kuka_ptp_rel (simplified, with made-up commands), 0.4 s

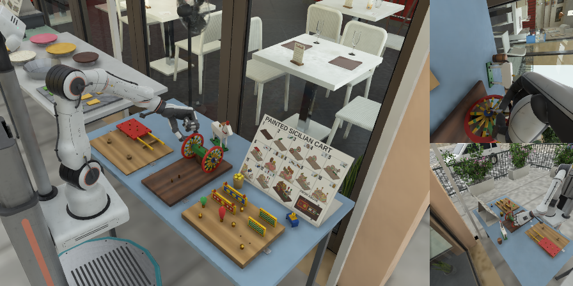R joints -23 -2 128 -88 55 34, 563 1 100, 9 -71 -70, 99 15 -3, 0, tips 24 50 154, 26 79 157, 9 62 95, -15 59 85, -31 57 77. Torso joints 386. Base. Camera -170 -1114 1048, 50 64 -59, 80 -59 3

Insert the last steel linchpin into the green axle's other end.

PTP_REL {A1 -0.03, A2 1.12, A3 0.98, A4 -2.00, A5 -0.67, A6 3.33}
SET_little({little_x 0.5, little_y -0.3, little_z 1.2})
